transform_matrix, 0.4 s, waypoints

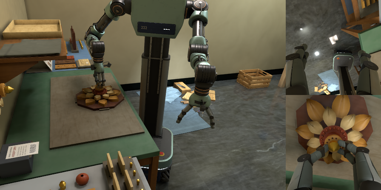R 279 -324 114, 1 -1 -100, 73 69 0, 19, tips 0 -19 145, 12 19 146, -12 16 146. L 656 236 161, 0 0 -100, 0 -100 0, 126, tips 0 75 145, 12 -74 147, -12 -74 147. Base. Camera 1506 77 720, -88 -9 -47, -13 99 5
right matrix: -0.686 0.727 0.006 0.279 0.727 0.686 -0.013 -0.324 -0.014 -0.004 -1.000 0.114; gripper: 0.019; thumb: 0.000 -0.019 0.145; index: 0.012 0.019 0.146; middle: -0.012 0.016 0.146
left matrix: 1.000 0.000 -0.002 0.656 0.000 -1.000 0.003 0.236 -0.002 -0.003 -1.000 0.161; gripper: 0.126; thumb: 0.000 0.075 0.145; index: 0.012 -0.074 0.147; middle: -0.012 -0.074 0.147
base: 0.000 0.000 0.000

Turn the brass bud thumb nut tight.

right matrix: 0.186 0.982 0.007 0.279 0.982 -0.186 -0.009 -0.320 -0.007 0.008 -1.000 0.115; gripper: 0.005; thumb: 0.000 -0.001 0.137; index: 0.012 0.006 0.142; middle: -0.012 0.006 0.142
left matrix: 1.000 0.000 -0.002 0.656 0.000 -1.000 0.001 0.236 -0.002 -0.001 -1.000 0.160
